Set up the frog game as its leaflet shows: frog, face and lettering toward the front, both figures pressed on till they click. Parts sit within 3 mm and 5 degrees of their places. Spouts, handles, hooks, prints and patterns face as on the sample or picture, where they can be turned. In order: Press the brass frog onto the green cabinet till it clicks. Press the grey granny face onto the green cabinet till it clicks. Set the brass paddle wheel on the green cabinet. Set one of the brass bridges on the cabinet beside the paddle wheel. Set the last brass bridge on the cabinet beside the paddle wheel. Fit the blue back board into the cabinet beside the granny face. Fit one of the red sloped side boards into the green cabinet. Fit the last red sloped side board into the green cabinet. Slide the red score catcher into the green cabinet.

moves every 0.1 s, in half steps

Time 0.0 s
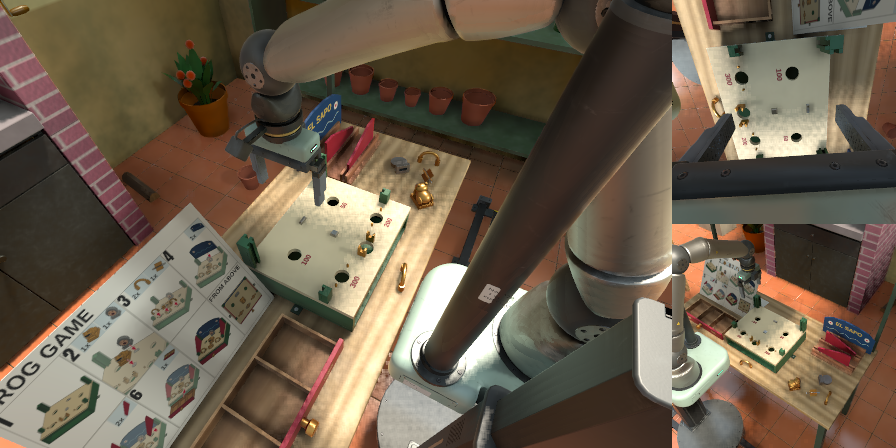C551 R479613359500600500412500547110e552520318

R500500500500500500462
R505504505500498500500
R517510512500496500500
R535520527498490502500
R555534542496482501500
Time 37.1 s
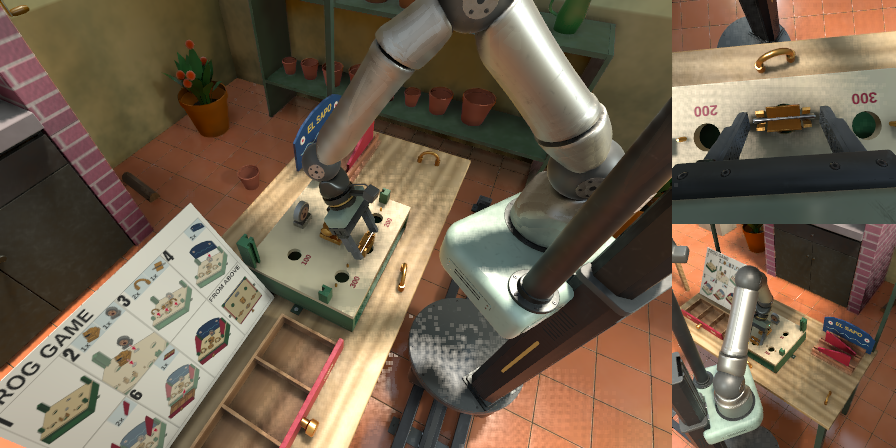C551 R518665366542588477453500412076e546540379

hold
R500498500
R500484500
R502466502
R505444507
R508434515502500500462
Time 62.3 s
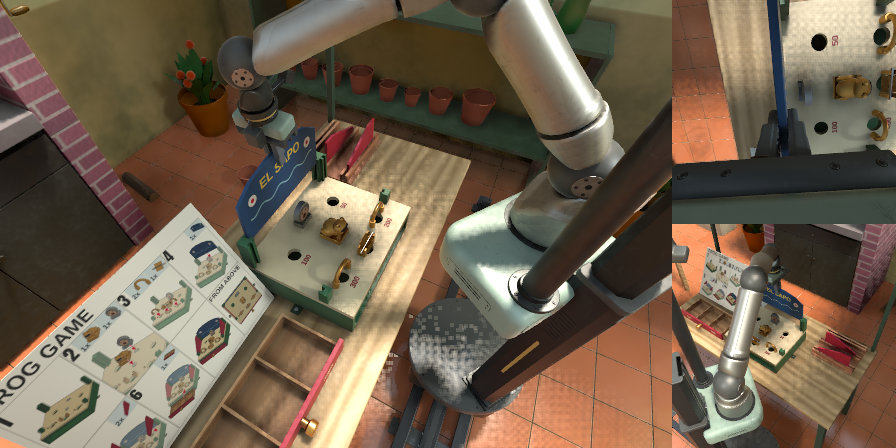C551 R469624392508599515588500453008e550537385

R500542498
R500548500
R500548500498498500500
R500542500
R500532500500500500500
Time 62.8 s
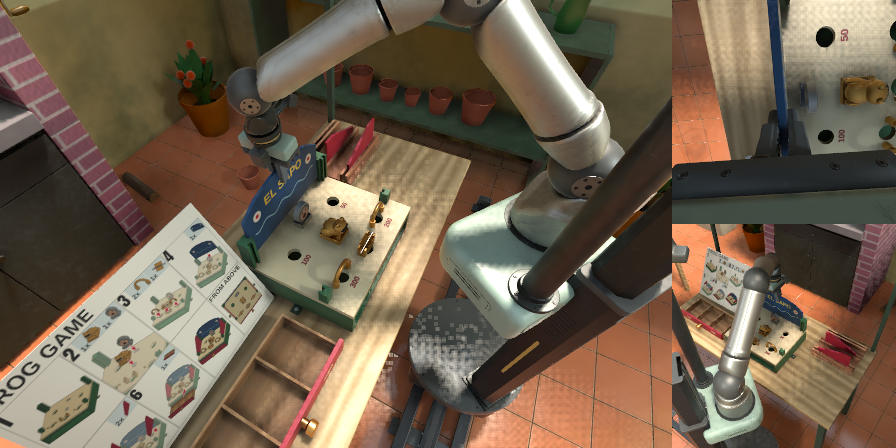C551 R469637392508599514588499453008e546541386

R500522498
R500514500
R500506500
hold
hold
R500502500500500500521
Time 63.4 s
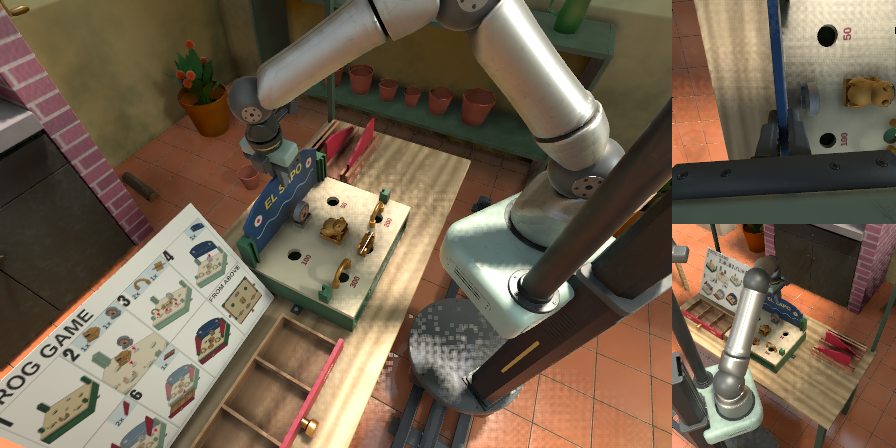C551 R469640392508599515588500453008e545542386

hold
hold
hold
R500492500
R500476500
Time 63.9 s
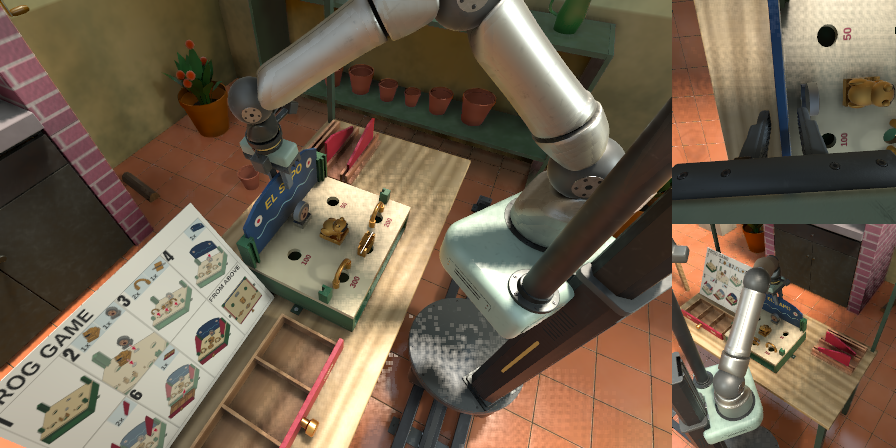C551 R469639392508599515588499453029e545542386

R502450502
R503424504
R509422521500500500512
R518444547
R530472579
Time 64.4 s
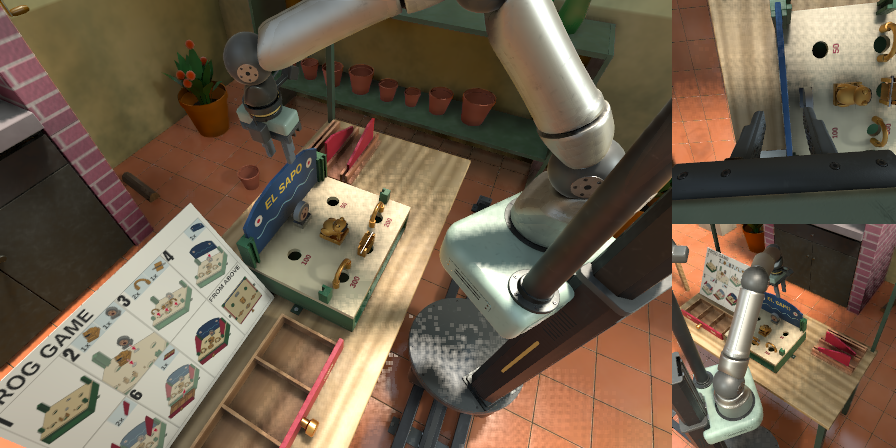C551 R471622397508599515588500453041e552536387

R540490604
R546498621
R549502628
R549500628
R549500628
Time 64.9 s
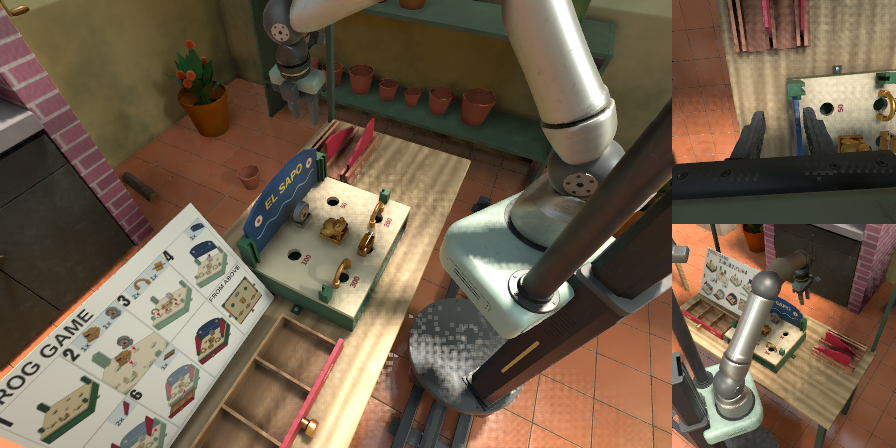C551 R484621430508599515588499453041e561533399

R549506628
R549516628
R548534623
R545560617
R535586598e491542549
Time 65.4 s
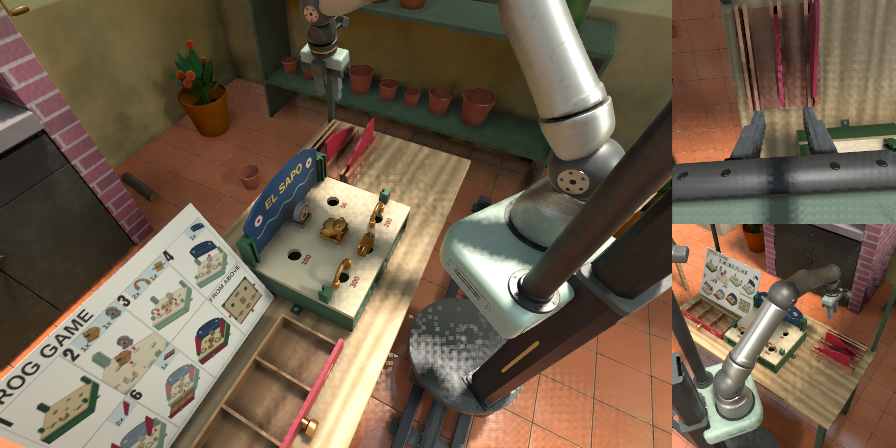C551 R497629465508599514588499453041e565538414

R525608568502500500500
R515610538
R506596515
R502572502
R498546498
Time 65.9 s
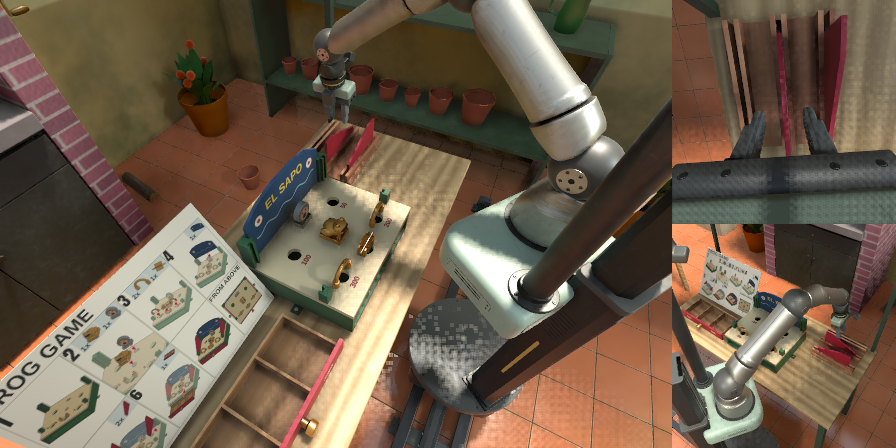C551 R501656475509598515588499453041e560550423

R500524500
R500508500
hold
hold
R500510500
